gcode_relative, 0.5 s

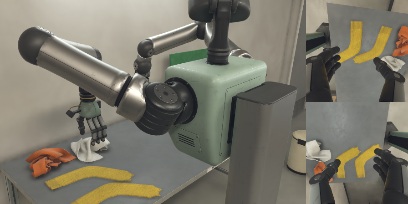R 496 -117 291, 0 1 -100, -100 0 0, 85, tips 0 -52 145, 23 51 147, 0 50 147, -23 50 147. L 491 169 291, 1 0 -100, 100 2 1, 84, tips 0 52 145, 23 -50 146, 0 -50 146, -23 -50 146. Base. Camera -421 766 814, 65 -68 -34, -72 -70 2

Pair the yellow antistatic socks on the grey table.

T1 G91 G1 X0.8 Y0.4 Z-44.0 A0.0 B0.0 C0.0 S85.3
T2 G91 G1 X0.0 Y0.2 Z-44.0 A0.0 B0.0 C0.0 S85.0
